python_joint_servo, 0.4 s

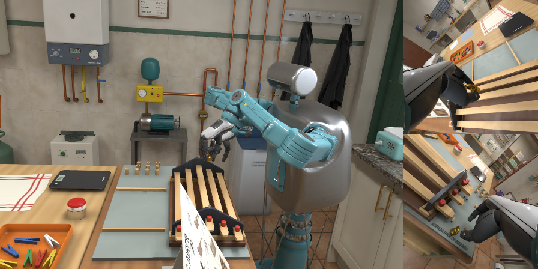R joints 112 22 -95 137 64 -101 118, 395 -57 954, 1 0 -100, 100 -9 1, 18, tips 15 24 125, 15 70 126, 6 43 74. L joints 118 50 -80 119 74 -103 83, 500 229 1081, 0 0 -100, -94 -34 0, 6, tips 15 -33 124, 16 -63 125, 7 -45 63. Torso joints 231. Base. Camera 739 1298 1516, -18 -93 -31, -98 17 6
right.servo_j([1.960, 0.387, -1.650, 2.390, 1.119, -1.756, 2.060])
right.gripper.move(0.018)
right.move_thumb(0.015, 0.024, 0.125)
right.move_index(0.015, 0.070, 0.126)
right.move_middle(0.006, 0.043, 0.074)
left.servo_j([2.063, 0.879, -1.390, 2.085, 1.284, -1.798, 1.453])
left.gripper.move(0.006)
left.move_thumb(0.015, -0.033, 0.124)
left.move_index(0.016, -0.063, 0.125)
left.move_middle(0.007, -0.045, 0.063)
torso.move(0.231)
base.move(0.000, 0.000, 0.000)

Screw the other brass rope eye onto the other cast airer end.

right.servo_j([1.957, 0.377, -1.656, 2.386, 1.116, -1.753, 2.068])
right.gripper.move(0.017)
left.servo_j([2.029, 1.050, -1.413, 2.099, 1.228, -1.798, 1.436])
left.gripper.move(0.000)
left.move_thumb(0.016, -0.049, 0.119)
left.move_index(0.018, -0.046, 0.119)
